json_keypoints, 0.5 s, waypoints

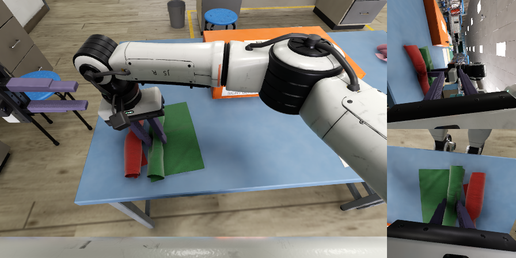R 408 105 21, 1 -19 -98, -9 98 -19, 33. L 430 259 168, 9 -99 -10, 0 -10 100, 46. Base. Head 0 55. Camera 142 0 453, 57 0 -82, 0 -100 0
{"right": {"points": [406.9, 127.4, 139.1, 410.7, 79.3, 26.1, 406.0, 130.9, 16.3]}, "left": {"points": [419.6, 378.2, 179.5, 430.5, 256.1, 200.7, 430.2, 262.4, 135.4]}, "base": [0.0, 0.0, 0.000], "head": [-0.001, 0.959]}

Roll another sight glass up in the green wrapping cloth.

{"right": {"points": [406.9, 128.7, 136.8, 410.5, 82.7, 23.7, 406.5, 126.3, 14.7]}, "left": {"points": [419.9, 378.4, 179.1, 430.9, 256.3, 200.3, 430.5, 262.5, 135.0]}}
